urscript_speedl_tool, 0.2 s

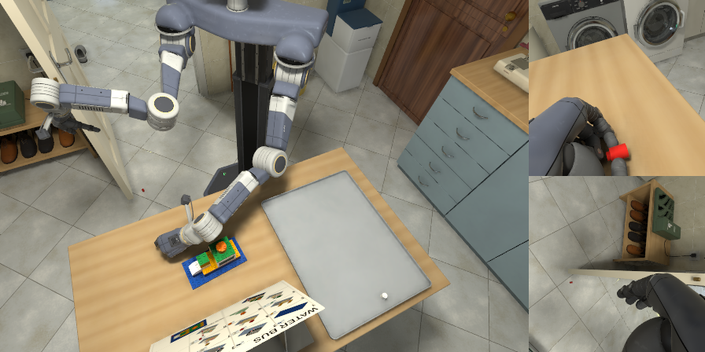R -592 786 731, 40 86 31, -91 33 25, 96, tips 15 -12 123, 21 106 124, 4 106 125, -13 107 122, -28 104 102. L -282 983 420, -19 91 37, 89 0 45, 4, tips 18 -33 106, 18 -60 108, 6 -44 67, -10 -41 60, -21 -41 54. Base. Camera 1845, 3 82 58, 100 -4 0

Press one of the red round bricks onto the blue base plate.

speedl(in_tool([0.000, 0.000, 0.000, 0.00, 0.00, 0.00]), a=5) # right
rq_move(0) # right
set_thumb([0.000, 0.000, 0.000]) # right
set_index([0.000, 0.000, 0.000]) # right
set_middle([0.000, 0.000, 0.000]) # right
set_ring([0.000, 0.000, 0.000]) # right
set_little([0.000, 0.000, 0.000]) # right
speedl(in_tool([-0.012, 0.005, -0.007, -0.02, -0.52, 0.00]), a=5) # left
rq_move(253) # left
set_thumb([0.000, 0.000, 0.000]) # left
set_index([0.000, 0.000, 0.000]) # left
set_middle([0.000, 0.004, 0.005]) # left
set_ring([0.002, 0.003, 0.005]) # left
set_little([0.000, 0.000, 0.000]) # left
set_base([0.000, 0.000, 0.00])
